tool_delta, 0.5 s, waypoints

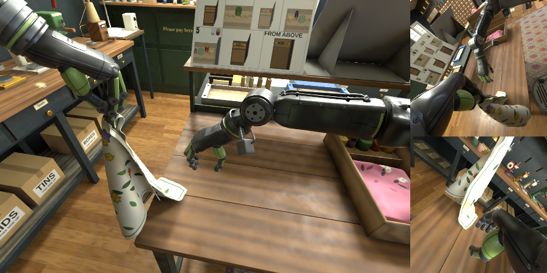R 9 398 345, 0 100 1, -98 0 19, 46, tips 15 16 124, 21 77 126, 4 78 125, -13 78 121, -27 80 109. L -172 194 287, 0 100 1, -90 1 -44, 0, tips 13 -54 120, 21 -48 124, 1 -54 128, -13 -47 122, -28 -49 109. Base. Head 0 40. Camera 537, 1 65 76, 100 -2 0

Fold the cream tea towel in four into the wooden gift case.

R499570571500500474501t500500500i500500500m500500500r500500500l500500500 L500500500t506481489i499512494m503514493r500499500l500500500 B500500500
